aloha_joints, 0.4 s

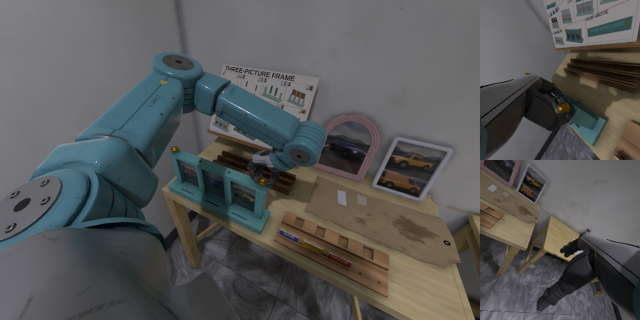R joints 66 90 -49 139 69 -73 53, 396 -334 283, 0 0 -100, 100 0 0, 96, tips 15 -12 123, 21 106 124, 4 106 125. L joints 111 49 -116 117 76 -106 156, 426 329 195, 0 0 -100, 2 -100 0, 19, tips 17 -33 123, 26 -67 125, 5 -67 123. Torso joints 317. Base. Head 51 39. Camera 119 66 604, 49 60 -63, 77 -64 0
[1.929, 0.862, -2.029, 2.034, 1.335, -1.849, 2.725, 0.20, 0.017, -0.033, 0.123, 0.026, -0.067, 0.125, 0.005, -0.067, 0.123, 1.145, 1.566, -0.848, 2.431, 1.204, -1.277, 0.917, 1.00, 0.015, -0.012, 0.123, 0.021, 0.106, 0.124, 0.004, 0.106, 0.125, 0.317, 0.000, 0.000, 0.000, 0.883, 0.688]

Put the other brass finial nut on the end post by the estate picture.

[1.956, 0.935, -2.059, 2.160, 1.177, -1.785, 2.518, 0.05, 0.017, -0.045, 0.118, 0.024, -0.061, 0.124, 0.005, -0.061, 0.121, 1.145, 1.567, -0.847, 2.432, 1.204, -1.276, 0.918, 1.00, 0.015, -0.012, 0.123, 0.021, 0.106, 0.124, 0.004, 0.106, 0.125, 0.317, 0.000, 0.000, 0.000, 0.882, 0.688]
